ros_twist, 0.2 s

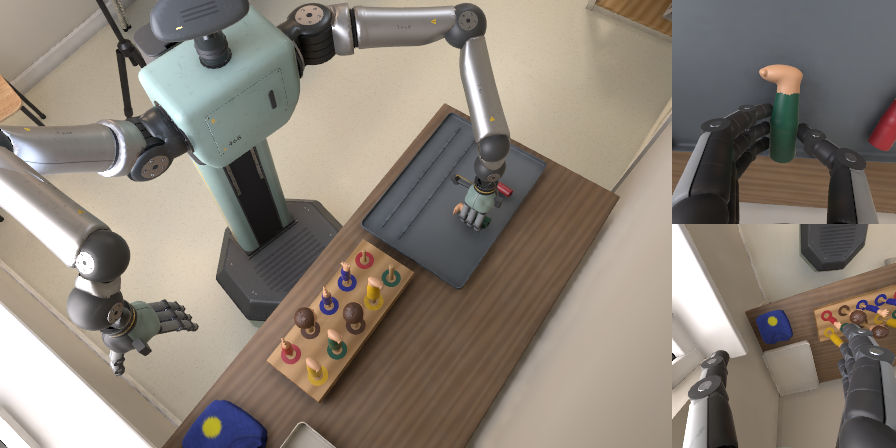R 431 -440 462, 0 0 -100, 0 100 0, 126, tips 0 -75 145, 23 74 147, 0 74 147, -23 74 147. L 547 393 45, 9 -4 -99, -15 99 -5, 27, tips 0 22 145, 23 -21 147, 0 -22 146, -23 -22 147. Base. Camera 882 -292 1454, -37 24 -90, 64 76 -6

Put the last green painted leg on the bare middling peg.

right_twist: {linear: {x: 0.000, y: 0.000, z: 0.000}, angular: {x: 0.00, y: 0.00, z: 0.00}}
right_gripper: {position: 0.126}
right_thumb: {thumb_x: 0.000, thumb_y: 0.000, thumb_z: 0.000}
right_index: {index_x: 0.000, index_y: 0.000, index_z: 0.000}
right_middle: {middle_x: 0.000, middle_y: 0.000, middle_z: 0.000}
right_ring: {ring_x: 0.000, ring_y: 0.000, ring_z: 0.000}
left_twist: {linear: {x: 0.002, y: 0.001, z: 0.007}, angular: {x: 0.00, y: 0.00, z: 0.00}}
left_gripper: {position: 0.012}
left_thumb: {thumb_x: 0.000, thumb_y: 0.000, thumb_z: 0.000}
left_index: {index_x: 0.000, index_y: 0.000, index_z: 0.000}
left_middle: {middle_x: 0.000, middle_y: 0.000, middle_z: 0.000}
left_ring: {ring_x: 0.000, ring_y: 0.000, ring_z: 0.000}
cmd_vel: {linear: {x: 0.000, y: 0.000}, angular: {z: 0.00}}
